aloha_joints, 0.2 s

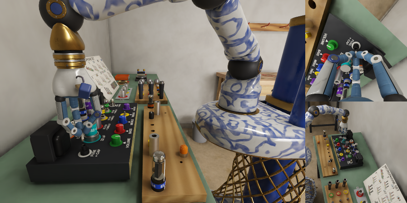R joints -40 49 -31 66 24 71 5, 592 231 131, 0 0 -100, 100 8 0, 3, tips 0 -11 147, 8 4 147, -8 5 146. Torso joints 555. Base. Camera 435 577 318, -5 -95 -32, -100 5 1
[-0.695, 0.863, -0.537, 1.157, 0.422, 1.232, 0.095, 0.02, 0.000, -0.011, 0.147, 0.008, 0.004, 0.147, -0.008, 0.005, 0.146, 0.555, 0.000, 0.000, 0.000]

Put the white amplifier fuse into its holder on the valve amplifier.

[-0.697, 0.868, -0.534, 1.163, 0.424, 1.220, 0.096, 0.00, 0.000, -0.008, 0.145, 0.004, 0.003, 0.145, -0.004, 0.003, 0.145, 0.555, 0.000, 0.000, 0.000]
